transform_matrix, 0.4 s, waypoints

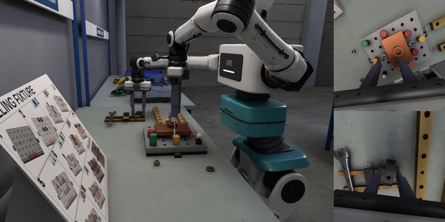R 473 -354 29, 0 0 -100, -96 27 0, 44. L 367 48 136, 0 0 -100, -36 -93 0, 52. Base. Camera 575 950 372, -18 -95 -25, -98 19 2
right matrix: -0.269 -0.963 -0.004 0.473 -0.963 0.269 0.001 -0.354 0.000 0.004 -1.000 0.029; gripper: 0.044
left matrix: 0.932 -0.362 0.005 0.367 -0.362 -0.932 0.000 0.048 0.004 -0.002 -1.000 0.136; gripper: 0.052
base: 0.000 0.000 0.000

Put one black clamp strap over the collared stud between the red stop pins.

left matrix: 0.969 0.248 -0.002 0.364 0.248 -0.969 -0.001 0.081 -0.002 0.001 -1.000 0.145
